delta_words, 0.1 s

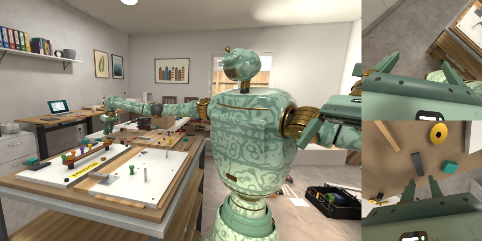R -473 312 1123, -23 97 13, -47 1 -88, 35. L 294 122 324, -57 81 -15, -24 1 97, 110. Base. Camera 376, 0 20 98, 100 -2 0

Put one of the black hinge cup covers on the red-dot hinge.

R down 10 L right 0 B500500500
